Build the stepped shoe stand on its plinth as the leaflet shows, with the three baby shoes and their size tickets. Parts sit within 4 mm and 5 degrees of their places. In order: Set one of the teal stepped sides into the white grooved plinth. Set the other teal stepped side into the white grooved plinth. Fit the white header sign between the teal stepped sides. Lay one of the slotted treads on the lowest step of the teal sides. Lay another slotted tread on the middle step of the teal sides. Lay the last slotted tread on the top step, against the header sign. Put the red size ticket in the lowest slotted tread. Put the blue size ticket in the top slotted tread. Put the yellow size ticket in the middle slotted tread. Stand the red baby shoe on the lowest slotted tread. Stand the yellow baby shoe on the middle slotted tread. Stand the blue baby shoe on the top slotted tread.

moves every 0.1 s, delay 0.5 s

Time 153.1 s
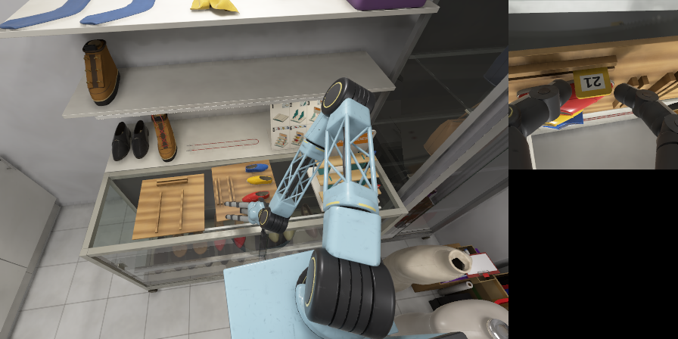C553 R498753380471576559404480480045t500465676i530622659m500533678r470624657e570610391 E488553

Rt500500501m500499500
Rt500503499i500502498m500494498r500498502
Rt500506498i500499501m500490497r500493506
Rt500508498i500495504m500488497
Rt500507498i500492506m500490497r500492506
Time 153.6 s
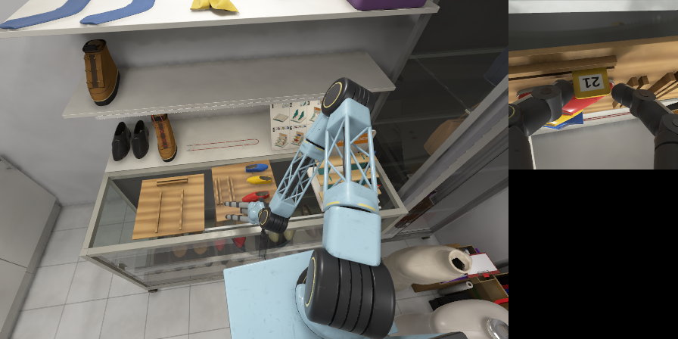C553 R498753380471576559404480480039t500467676i530621660m500530678r470624657e570610391 E488553

Rt500508498i500492506m500489497r500492506
R500498500i500492506r500492506
R500494500i500492505r500492505
R500490500i500495503r500492505
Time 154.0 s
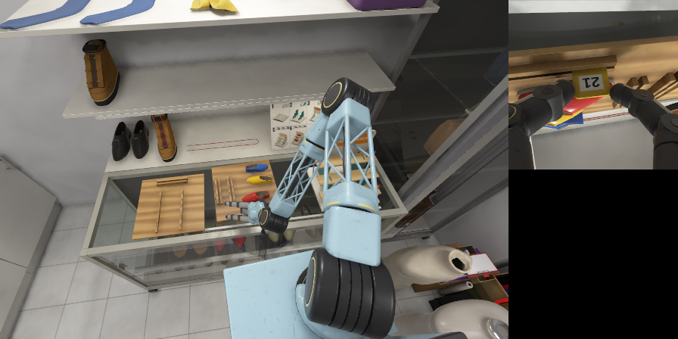C553 R498753380471576559404480480036t500468676i530619662m500528678r470621660e570610391 E488553

R500487500i500498501r500492505
R501486500i500496502r500492505e502485497
R501486500e503485497
R500489500e502488498
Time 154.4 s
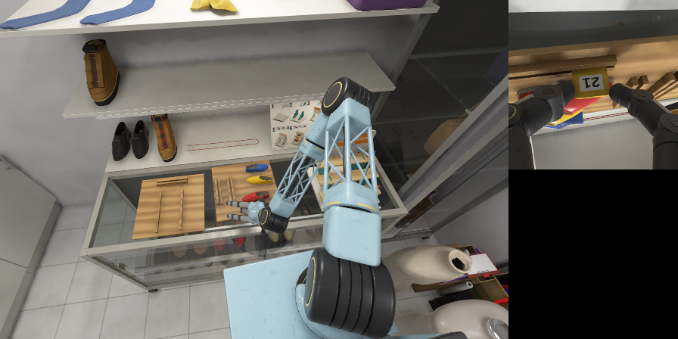C553 R498752380471576559404480480036t500468676i530610669m500527677r470612667e570610391 E488553

Ri500496502r500498501
hold
Ri500496502
hold
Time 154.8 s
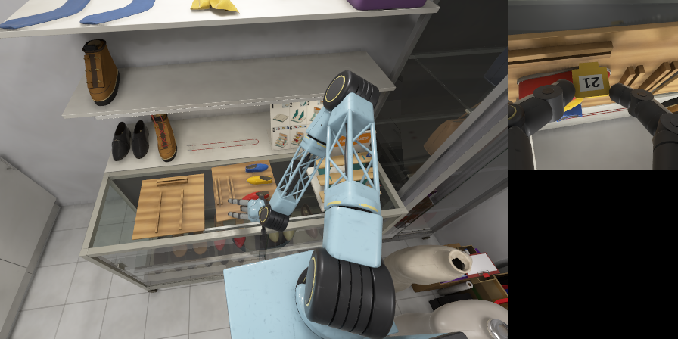C553 R499747380471576559404480480036t500468676i530605672m500527677r470602673e570604391 E488553

R506498501i500497501r500499500
R515496504
R528492507i500497501r500498500e526484489
R540489509i500497501r500497501e538477483
R549487511e543469478
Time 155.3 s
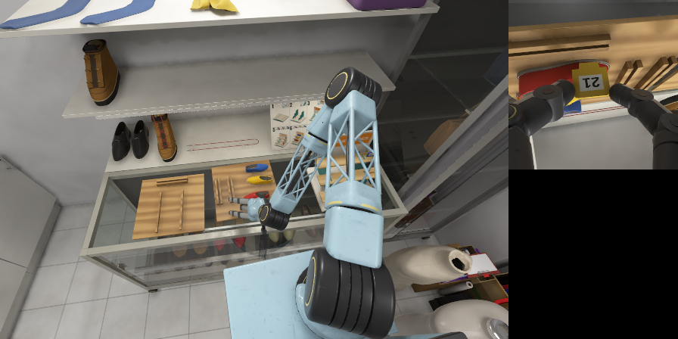C553 R498745380471576559404480480036t500468676i530600674m500527677r470599675e570601390 E488553

R553485513e546466472
R554484514501500499500e545466469
R554484513e542466467
R554483513e539466464
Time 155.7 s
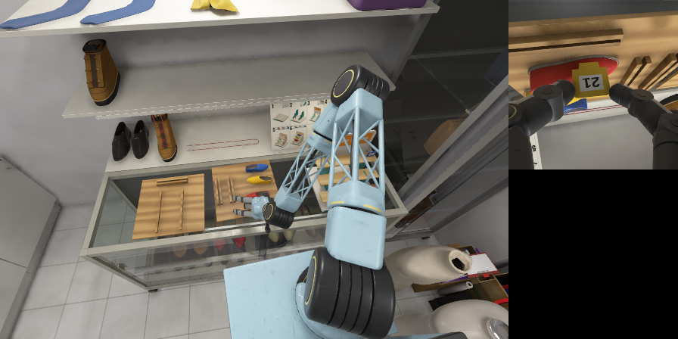C553 R505743382472576559404480480036t500468676i530597675m500527677r470598675e576597388 E488553

R554483513e537467462
R554483513e535469459
R554483513501501500500e532472459
R554483514e530474458
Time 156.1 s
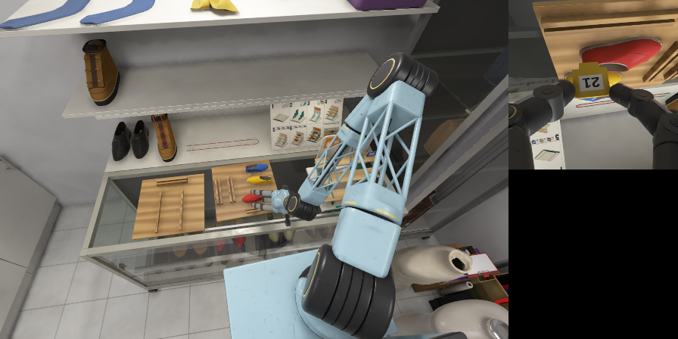C553 R526737387472576559404480480036t500468676i530594676m500527677r470596676e594584377 E488553

R553483514e529477457
R553483513500500499500e529480456
R553482513
R554482513
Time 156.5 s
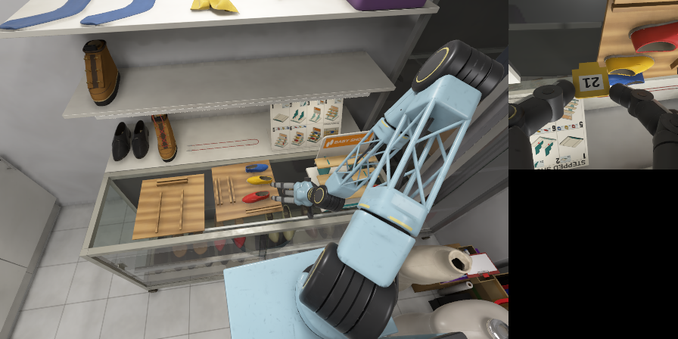C553 R548730392472575559404480479036t500468676i530594676m500527677r470596676e610570361 E488553

R553483513501501500500
R552483513
R550483513501500500500e517494465
R547484511501500500500e511494472
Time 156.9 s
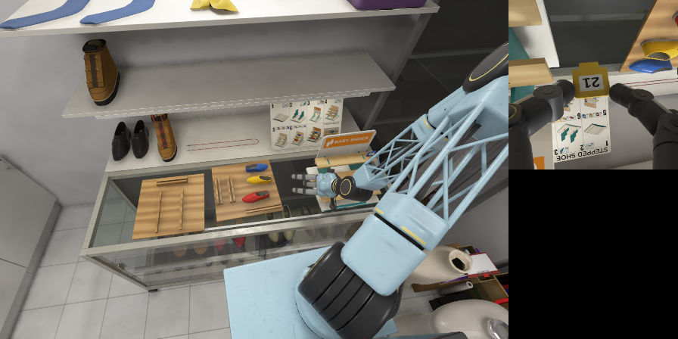C553 R571723397473575560404481480036t500468676i530594676m500527677r470596676e622560342 E488553

R541486511e514500472
R539487510501500500500e516504472
R541487509501500499500e504497486
R542487510e486487508
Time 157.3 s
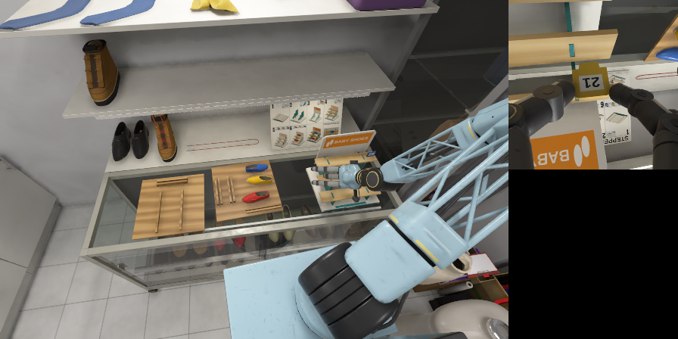C553 R593716403473575561404482480036t500468676i530594676m500527677r470595676e633556323 E488553

R542487513501500500500e481486518
R547488514e486493516
R551495512e496503513
R544513509501501499500e509518511
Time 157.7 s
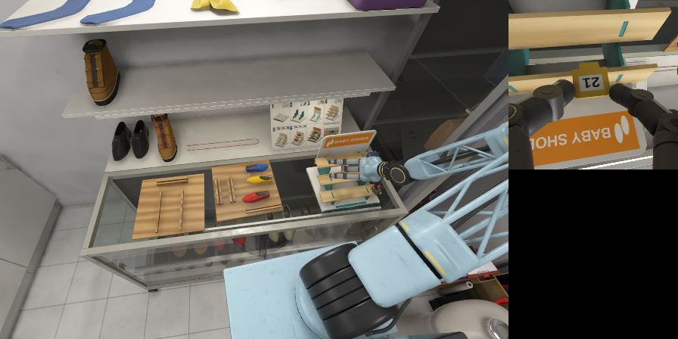C553 R612710407474574562404482480036t500468676i530594676m500527677r470595676e638555311 E488553

R530529508e518530509
R516534506e520532506
R509529503e516526504
R505522503e512521503
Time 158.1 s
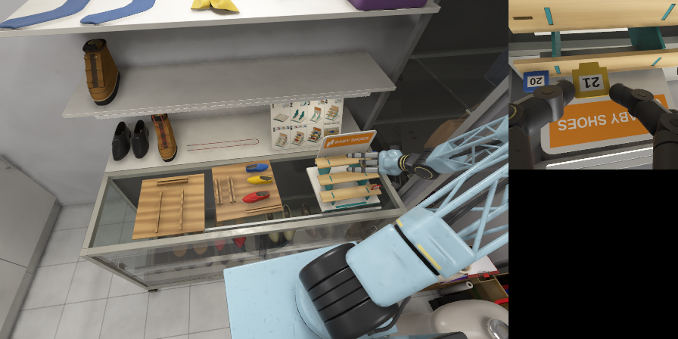C553 R631704412474574562404482480036t500468676i530594676m500527677r470595676e634551315 E488553

R503519504e509518503
R503516505e507515504
R503514504e506513504
R502508503e503508503
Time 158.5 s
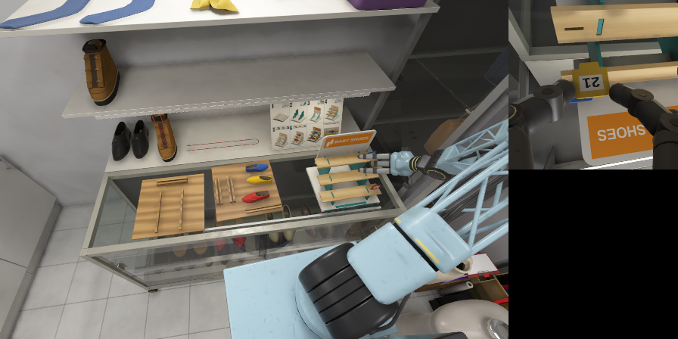C553 R645713415474573563404483480036t500468676i530594676m500527677r470595676e638561320 E488553

Re501503500
hold
hold
R499500498499500500500
